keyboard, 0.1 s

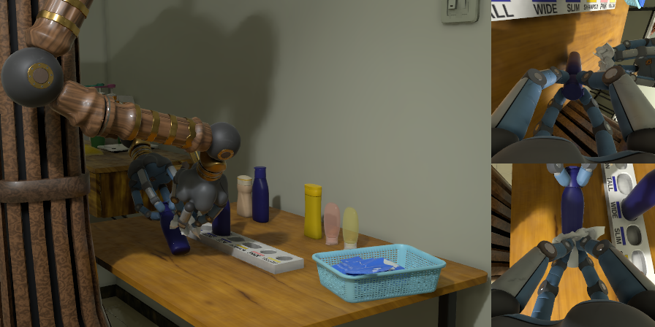R -144 389 1638, -32 74 59, 87 47 -11, 0, tips 0 -9 181, 13 3 182, 2 10 180, -12 -3 181. L -214 394 1768, 38 62 -69, 83 -55 -4, 24, tips 0 21 178, 21 -1 180, 0 -23 178, -23 -1 178. Camera 495, 0 15 99, 100 1 0

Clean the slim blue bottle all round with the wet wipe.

R> d8 r11 s14 i1 thumb 0 3 -2 index -3 0 -3 middle 0 -3 -3 ring 3 0 -3 L> r1 x15
